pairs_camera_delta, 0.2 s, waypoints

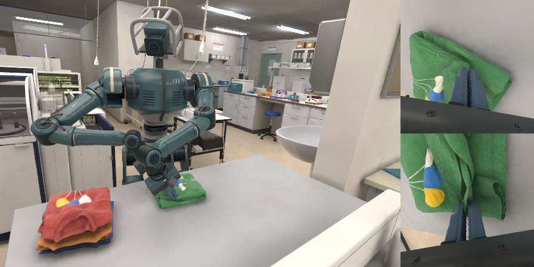R -166 189 937, 46 81 37, -77 57 -29, 6. L -99 228 825, 32 75 58, -81 53 -24, 3. Base. Camera 1292, 6 -96 -27

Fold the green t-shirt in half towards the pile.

R: position x=-1 y=+1 z=+0 rotation rx=+0.1 ry=+0.1 rz=+0.0 grip=+2 | L: position x=+0 y=+1 z=+0 rotation rx=+0.0 ry=+0.2 rz=-0.2 grip=-3 | base forward=+0 left=+0 turn_left=+0.0
